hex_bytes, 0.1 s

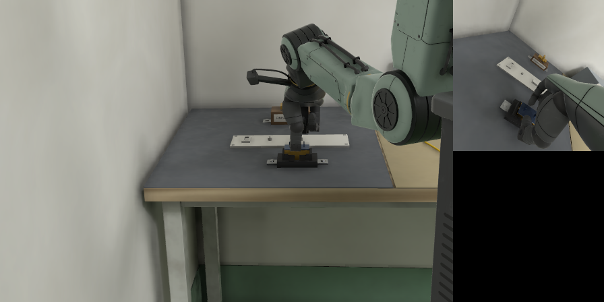R 126 445 1288, -1 100 -3, 13 3 99, 16, tips 22 32 129, 23 80 131, 8 53 81, -13 49 73. Camera 1300, -2 33 95, 100 5 0

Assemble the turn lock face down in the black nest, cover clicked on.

7F88427E27E57F77E4DE88008008008008008008007F682E8007F7816
